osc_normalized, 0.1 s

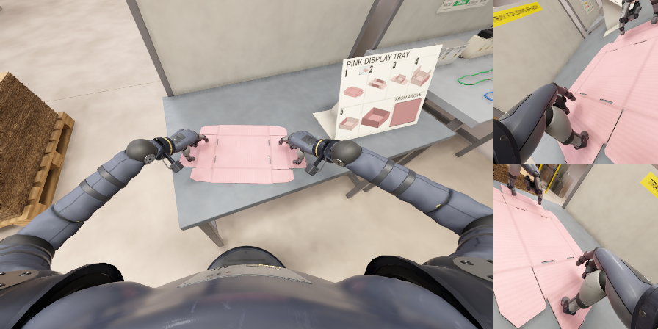R 513 -170 29, 26 19 -95, 76 56 32, 50, tips 17 2 122, 15 91 125, 6 44 74, -10 40 66, -22 39 59. L 533 173 29, 27 -19 -94, -76 56 -33, 48, tips 14 -5 122, 15 -92 126, 6 -44 74, -10 -40 66, -21 -39 60. Base. Camera 118 -1 554, 55 -1 -84, -2 -100 0

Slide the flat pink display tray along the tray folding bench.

[0.000, 0.000, 0.000, 0.000, 0.000, 0.000, -0.29, 0.000, 0.000, 0.000, 0.000, 0.000, 0.000, 0.000, 0.000, 0.000, 0.000, 0.000, 0.000, 0.000, 0.000, 0.000, 0.000, 0.000, 0.000, 0.000, 0.000, 0.000, -0.27, 0.000, 0.000, 0.000, 0.000, 0.000, 0.000, 0.000, 0.000, 0.000, 0.000, 0.000, 0.000, 0.000, 0.000, 0.000, 0.000, 0.000, 0.000]
